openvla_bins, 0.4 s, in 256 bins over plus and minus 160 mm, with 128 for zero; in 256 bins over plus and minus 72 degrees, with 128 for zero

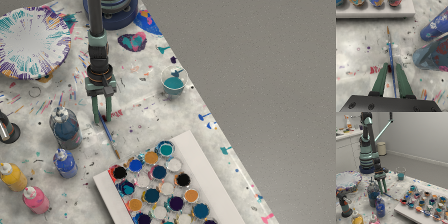R -190 17 1416, -4 78 63, -96 15 -24, 24. Camera 1321, 4 -41 -91

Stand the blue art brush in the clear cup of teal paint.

128 129 128 128 129 129 1
